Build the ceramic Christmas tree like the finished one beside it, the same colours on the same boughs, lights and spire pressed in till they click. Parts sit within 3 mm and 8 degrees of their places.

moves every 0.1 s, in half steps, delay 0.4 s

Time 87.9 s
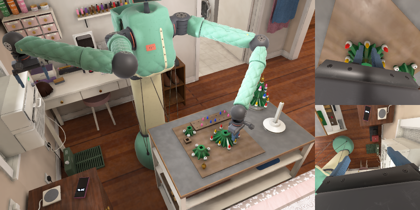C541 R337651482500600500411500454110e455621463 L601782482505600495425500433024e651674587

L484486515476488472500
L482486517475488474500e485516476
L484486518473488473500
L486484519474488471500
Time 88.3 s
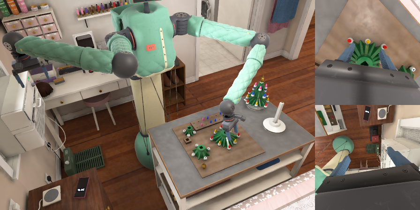C541 R337651483500600500411500454110e455621463 L598779485526594479432502427072e652672588

L483486520477490473500
L482488521486494482500
L484490518492496491500e489506482
L490494513e492502487
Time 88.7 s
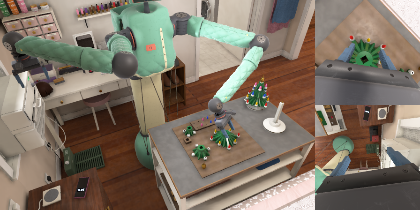C541 R337651482500600500411500454110e455621463 L594776488546582466439501421072e650674586

hold
hold
hold
L500510503
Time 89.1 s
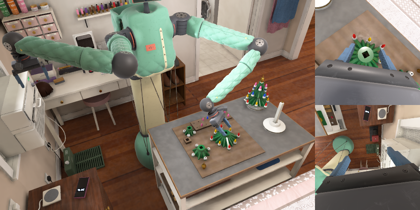C541 R337651482500600500411500454110e456621463 L591774491558571460443500418072e648677582

L499522502
L500526503
L500522503
L500518503
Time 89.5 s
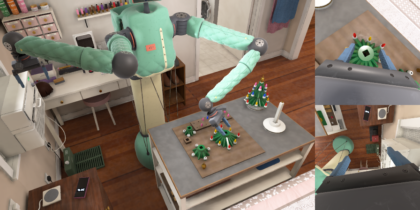C541 R337651483500600500411500454110e456621463 L590774492558571460443500418072e648677582

L500510503
hold
hold
L500496503500500500460
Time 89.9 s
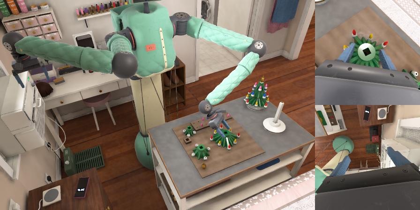C541 R337651482500600500411500454110e456621463 L590779492558571460443500418072e647681582

L500498503500500500460
L500498503500500500460
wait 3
L502498501500500500460
L502498501500500500460
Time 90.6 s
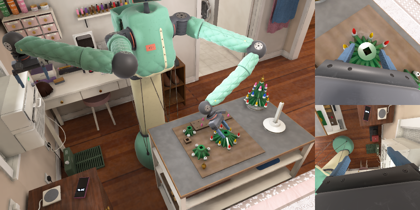C541 R337651483500600500411500454110e456621463 L590780492558571460443500418072e647682582

L502494501500500500490e494498491
L500478503500500500490e499484492
L500454503500500500490
L500426503500498500500
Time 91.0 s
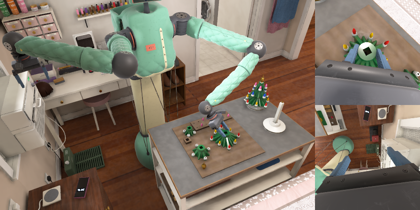C541 R337651483500600500411500454110e456621463 L590780492558571460443500418051e647682582

L499404504500494500500e509456502
L506388505498492499500e510444503
L515384506498492499500e516444515
L536390512498492499500e522448531
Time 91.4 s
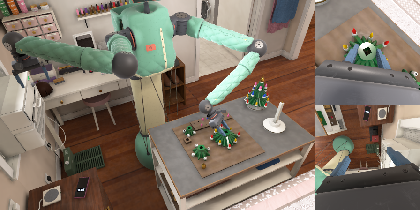C541 R337651482500600500411500454110e456621463 L590778492558571460443500418051e647679582

L555398516498492499500e525448543
L579412521498490499500e530454560
L590432527500490500500e530462567
L600442530500490500500e530468574
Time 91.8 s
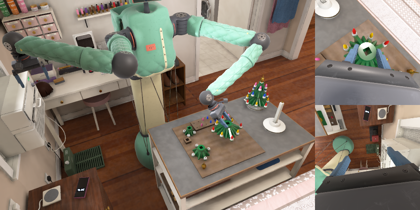C541 R337651483500600500411500454110e455621463 L592756492560571463447500415051e651668584

L603448529498492499500e527472577
L603452529498492499500e524478578
L606452529498490499500e521476576
L603454529500490500500e516484569
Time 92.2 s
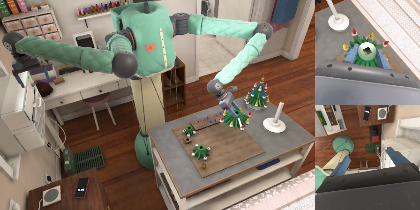C541 R337651483500600500411500454110e456621463 L606739496562571467453500412051e657658598

L601452528500492500500e513486567
L601452528500492500500e511484563
L603448529500492497500e507484555
L600452530500490497500e506488552
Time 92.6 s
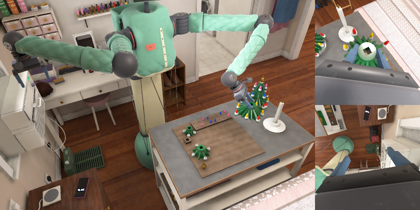C541 R337650483500600500411500454110e455621463 L627730501564571470458500409051e663652616

L601454528498490499500e505494551
L604460528498490499500e502494541
L603476529498492499500e501500536
L579510524501492498500e500510513
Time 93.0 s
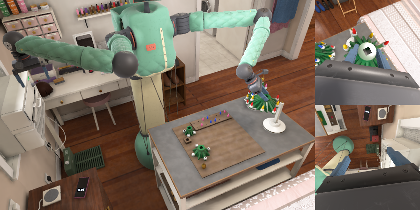C541 R337650483500600500411500454110e455620463 L649721507565571474463500407051e666648632

L556538519500494500500e502516501
L526546509e500518483
L508530503
L494516501501500498500
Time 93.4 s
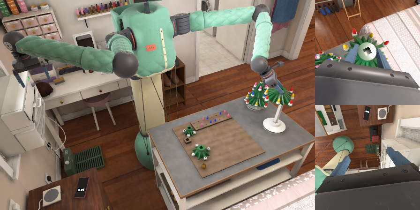C541 R337650483500600500411500454110e455621463 L671715513567571478470500405051e666647644

hold
hold
hold
hold
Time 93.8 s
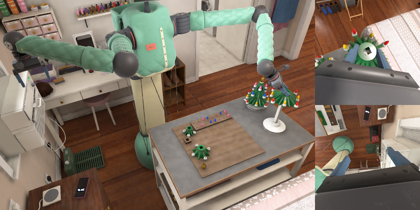C541 R337650483500600500411500454110e456621463 L679723515567571480472500404051e667649646

hold
L494494501
L493492500
hold
